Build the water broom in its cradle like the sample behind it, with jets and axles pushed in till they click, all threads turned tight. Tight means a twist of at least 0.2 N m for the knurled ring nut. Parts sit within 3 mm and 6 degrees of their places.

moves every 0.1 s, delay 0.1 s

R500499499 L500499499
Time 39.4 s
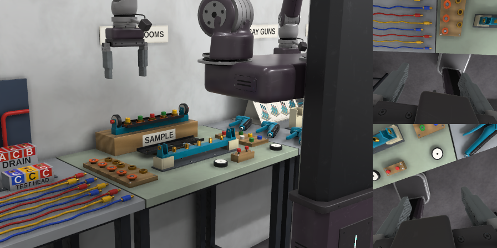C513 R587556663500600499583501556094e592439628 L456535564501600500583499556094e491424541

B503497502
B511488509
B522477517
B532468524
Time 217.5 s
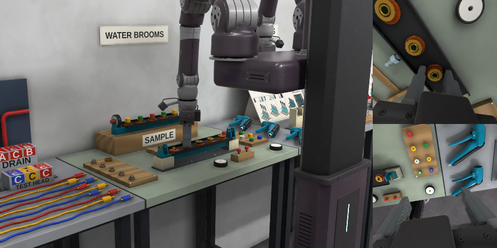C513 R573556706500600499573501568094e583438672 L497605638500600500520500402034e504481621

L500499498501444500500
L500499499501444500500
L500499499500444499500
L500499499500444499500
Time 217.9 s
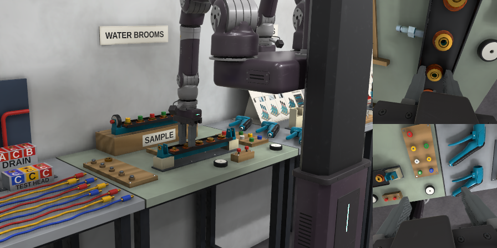C513 R573556706500600499573501568094e583438672 L497605638500600500584500446034e504481620

L500499499500444500500
L500500499501444500500
L500500499501444499500
L500499499501445499500
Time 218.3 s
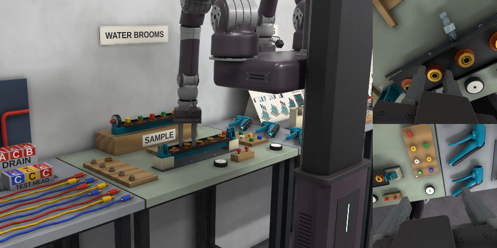C513 R573556706500600499573501568094e583438672 L497605638500600500597500525034e504481620

L500499498500445499500
L500499498500444499500
L500499499500444500500
L500499499501445500500
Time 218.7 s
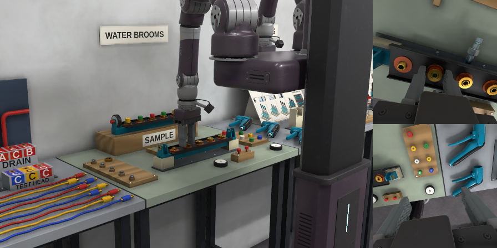C513 R573556706500600499573501568094e583438672 L497605638500600500550500587034e504481620

L500499499501444500500
L500499499501444499500
L501499499501444499500
L500500498500444499500
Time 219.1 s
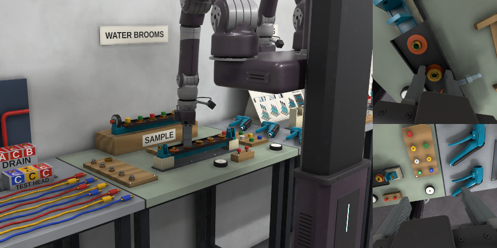C513 R573556706500600499573501568094e583438672 L497605638500600500471500596034e504481620

L500500498500448500500
L500499499500466500500
hold
L500499499
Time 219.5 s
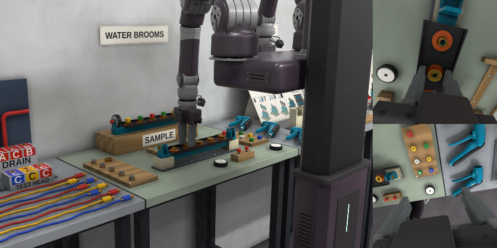C513 R573556706500600499573501568094e583438672 L497605638500600500429500570034e504481620

L500500499501500500482
hold
L500499498
hold
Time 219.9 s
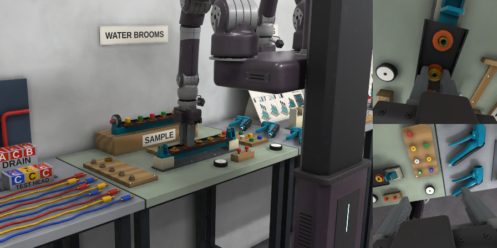C513 R573556706500600499573501568094e583438672 L497605638500600500429500570025e504481620

hold
hold
hold
L500499498500521500500
L500499498499541501500
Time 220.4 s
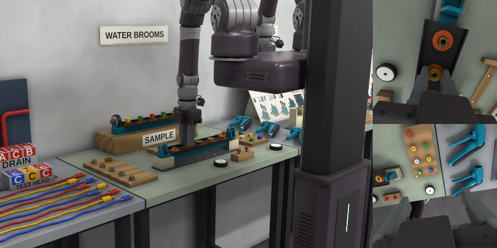C513 R573556706500600499573501568094e583438672 L497605638500600501436500577024e504481620

L500499499499550501500
L500499499500551500500
L500499499500551500500
L500499499500551501500
